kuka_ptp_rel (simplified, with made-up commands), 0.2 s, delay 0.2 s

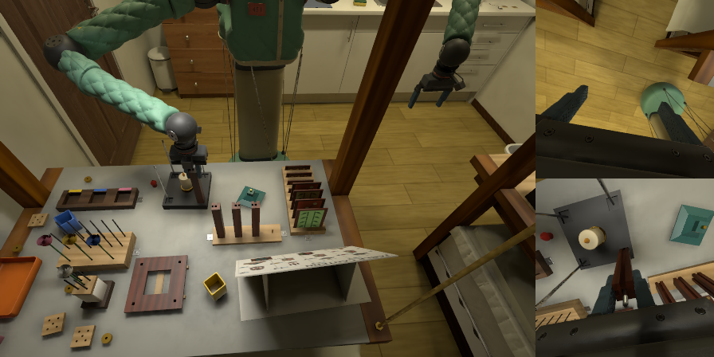R joints 66 60 -81 114 -106 84 -120, 674 -312 188, 0 0 -100, 10 99 0, 26. L joints 16 108 -39 126 91 -62 27, 478 598 284, 0 0 -100, 0 -100 0, 110. Torso joints 830. Base. Camera 1317 -161 937, -62 10 -78, 12 99 3

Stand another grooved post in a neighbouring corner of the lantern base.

R: GRIP(45.6)
